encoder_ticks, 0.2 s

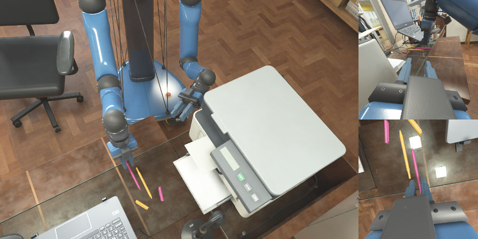R joints -2 55 74 4 -111 -12, 734 -175 48, 31 6 -95, 27 -96 2, 17. L joints -1 11 123 53 -65 -59, 586 54 84, 67 -73 -9, -70 -60 -39, 36. Torso joints 382. Camera 1143 -147 1077, -47 17 -87, 23 97 7
2025,2677,2890,2090,782,1912,17,2042,2168,3448,2656,1313,1376,36,382

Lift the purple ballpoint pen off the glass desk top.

2026,2676,2881,2092,782,1913,17,2042,2168,3448,2657,1313,1376,36,382
